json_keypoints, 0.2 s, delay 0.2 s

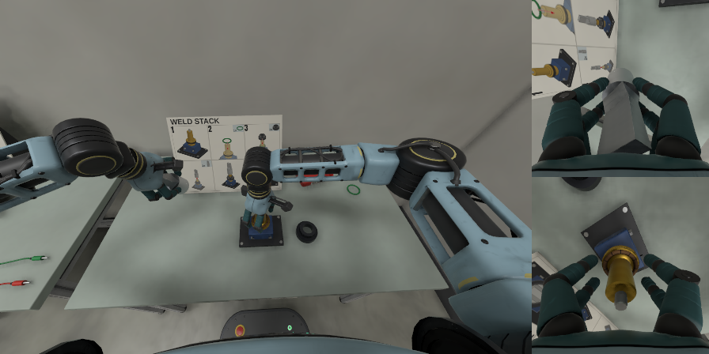R 402 1 109, 0 0 -100, -88 47 0, 60, tips 18 -37 131, 19 39 131, -19 39 131, -19 -39 131. L 451 241 233, 44 -6 -90, -90 -5 -43, 29, tips 19 23 131, 19 -22 131, -19 -22 131, -19 23 131. Base. Camera 132 -2 607, 65 -3 -76, -5 -100 0
{"right": {"points": [403.0, 1.0, 228.9, 437.4, -18.2, 108.8, 367.4, 19.5, 109.0], "thumb": [18.3, -37.1, 130.8], "index": [18.6, 38.6, 131.2], "middle": [-18.6, 39.2, 131.2], "ring": [-18.6, -38.9, 131.0]}, "left": {"points": [399.2, 248.9, 340.9, 429.3, 240.0, 222.5, 473.5, 242.7, 243.7], "thumb": [18.9, 23.2, 130.5], "index": [18.6, -22.1, 130.6], "middle": [-18.6, -21.9, 130.5], "ring": [-18.6, 23.2, 130.9]}, "base": [0.0, 0.0, 0.000]}

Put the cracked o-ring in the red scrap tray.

{"right": {"points": [401.5, 0.8, 214.4, 435.9, -17.9, 94.3, 366.8, 19.3, 94.4], "thumb": [18.3, -37.2, 130.9], "index": [18.6, 37.4, 131.2], "middle": [-18.6, 38.2, 131.3], "ring": [-18.6, -37.7, 131.1]}, "left": {"points": [398.5, 249.0, 342.1, 435.5, 240.5, 227.0, 466.2, 242.4, 241.8], "thumb": [17.4, -3.2, 120.2], "index": [19.6, 17.9, 106.6], "middle": [-17.6, 16.1, 109.5], "ring": [-17.6, -17.8, 105.9]}}
